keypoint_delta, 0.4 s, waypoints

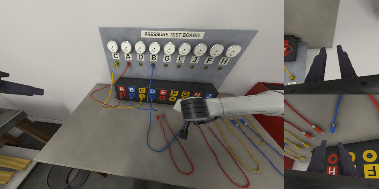R 251 405 297, 41 76 49, -76 0 65, 26. L -394 224 262, -4 77 64, -100 0 -7, 26. Base. Head -4 42. Camera 487, 0 67 74, 100 0 0

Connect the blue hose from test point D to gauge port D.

R510568515502500496503500498 L500500500 B500500500 E500500
